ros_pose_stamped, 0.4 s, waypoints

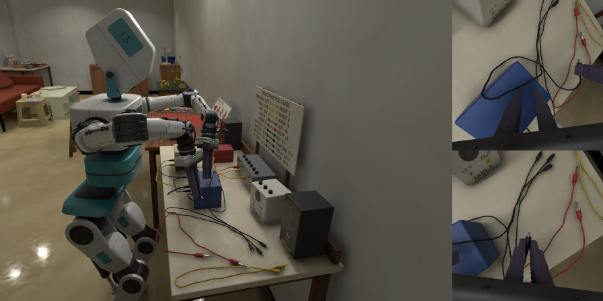R 417 -202 140, 21 -11 -97, -45 -89 0, 11. L 450 -52 143, -1 -37 -93, -38 -86 35, 23. Base. Camera 487 -1160 696, 4 93 -36, 100 -2 4
right_pose: {position: {x: 0.4167, y: -0.2015, z: 0.1395}, orientation: {x: 0.966, y: -0.231, z: 0.116, w: 0.028}}
right_gripper: {position: 0.0106}
left_pose: {position: {x: 0.4495, y: -0.0520, z: 0.1427}, orientation: {x: 0.963, y: -0.190, z: 0.030, w: 0.188}}
left_gripper: {position: 0.0230}
base: {forward: 0.0000, left: 0.0000, turn_left: 0.000}

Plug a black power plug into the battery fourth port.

right_pose: {position: {x: 0.3483, y: -0.1180, z: 0.1052}, orientation: {x: 0.990, y: 0.063, z: 0.127, w: -0.006}}
right_gripper: {position: 0.0055}
left_pose: {position: {x: 0.4500, y: -0.0516, z: 0.1427}, orientation: {x: 0.963, y: -0.190, z: 0.030, w: 0.188}}
base: {forward: 0.0000, left: -0.0001, turn_left: 0.000}
